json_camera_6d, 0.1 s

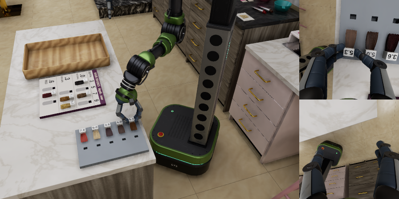R -274 -606 1803, -2 74 67, -10 -66 74, 126, tips 0 -75 146, 12 74 147, -12 74 147. L -80 84 1125, 14 89 44, -95 25 -19, 21, tips 0 19 144, 12 -19 146, -12 -20 146. Base. Camera 845, 0 -75 -67
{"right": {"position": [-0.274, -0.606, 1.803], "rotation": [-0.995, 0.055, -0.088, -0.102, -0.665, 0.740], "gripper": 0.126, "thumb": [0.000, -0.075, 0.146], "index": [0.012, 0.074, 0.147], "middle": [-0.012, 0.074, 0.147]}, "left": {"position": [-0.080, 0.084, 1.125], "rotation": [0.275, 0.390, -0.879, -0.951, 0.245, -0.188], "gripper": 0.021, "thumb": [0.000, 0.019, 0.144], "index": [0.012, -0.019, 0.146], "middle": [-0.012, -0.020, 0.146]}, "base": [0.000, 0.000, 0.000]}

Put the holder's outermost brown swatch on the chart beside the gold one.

{"right": {"position": [-0.274, -0.606, 1.803], "rotation": [-0.995, 0.055, -0.088, -0.102, -0.665, 0.740], "gripper": 0.126, "thumb": [0.000, -0.075, 0.146], "index": [0.012, 0.074, 0.147], "middle": [-0.012, 0.074, 0.147]}, "left": {"position": [-0.080, 0.070, 1.113], "rotation": [0.276, 0.389, -0.879, -0.951, 0.244, -0.190], "gripper": 0.006, "thumb": [0.000, 0.012, 0.142], "index": [0.012, -0.012, 0.144], "middle": [-0.012, -0.015, 0.145]}, "base": [0.000, 0.000, 0.000]}
